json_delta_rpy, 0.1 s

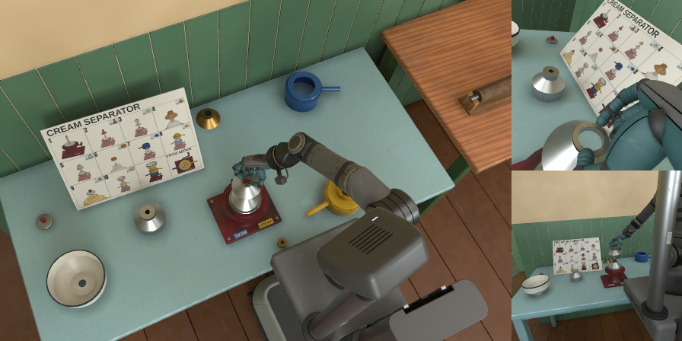R 364 182 953, -24 34 -91, 81 58 0, 18, tips 14 18 91, 14 59 92, 5 37 56. Base. Camera -134 460 2266, 36 -22 -91, -42 -91 5

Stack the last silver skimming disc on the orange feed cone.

{"arm": {"position": {"x": 0.1, "y": -0.8, "z": -9.9}, "rotation": {"roll": 0.8, "pitch": 0.4, "yaw": 0.0}, "grip": 0.18}}
